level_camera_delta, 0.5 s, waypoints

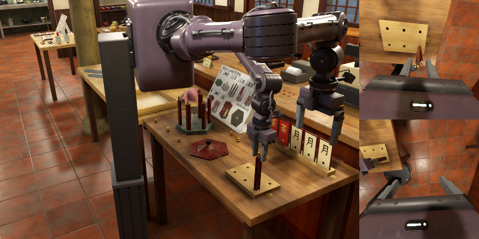R 363 428 833, 0 100 0, 45 0 -89, 110. L 276 654 1089, -1 100 0, 47 0 -88, 36. Base. Camera 826, -1 41 91, 100 4 0

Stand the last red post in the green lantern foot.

R500500500 L500521500499500500500 B500500500
